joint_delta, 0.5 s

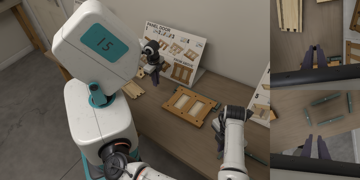R joints 115 52 -110 107 -76 85 49, 442 -250 137, 1 0 -100, 4 -100 0, 18. L joints 88 66 -88 122 -91 91 -6, 381 284 78, 0 1 -100, 87 49 0, 11. Torso joints 362. Base. Camera 92 -547 994, 13 67 -73, 93 -34 -15

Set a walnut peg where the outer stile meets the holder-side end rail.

R500500500500500500500500 L502281494481496498701489 B500500500
